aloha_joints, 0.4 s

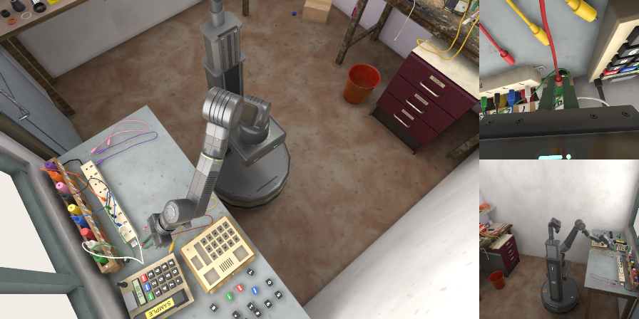R joints 62 41 84 -64 29 -85, 270 -657 62, -10 -72 -68, 97 -22 10, 10. Torso joints 282. Base. Camera 617 -469 1155, -34 23 -91, 60 80 -2
[1.079, 0.721, 1.469, -1.116, 0.501, -1.486, 0.09, 0.282, 0.000, 0.000, 0.000]

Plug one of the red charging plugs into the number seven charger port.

[1.066, 0.496, 1.488, -0.879, 0.512, -1.389, 0.00, 0.281, 0.000, 0.000, 0.000]
